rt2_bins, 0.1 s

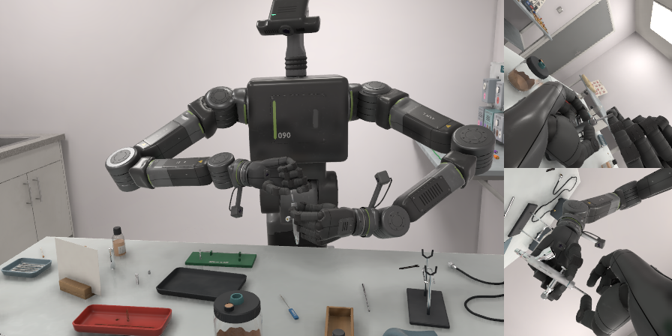R 442 -30 216, 94 35 1, -35 94 1, 5, tips 18 32 107, 18 62 108, 6 44 74, -10 40 66, -22 39 59. L 439 -43 176, -39 -91 13, -92 38 -5, 0, tips 18 -35 106, 19 -55 108, 7 -45 62, -11 -43 55, -23 -42 51. Base. Camera 1377 -72 502, -97 -5 -24, -4 100 -4

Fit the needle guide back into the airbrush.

0 129 128 128 128 128 128 240 128 128 128 128 128 128 128 128 128 128 128 128 128 128 128 128 128 128 128 128 128 255 128 128 128 128 128 128 128 128 128 128 128 128 128 128 128 128 128 128
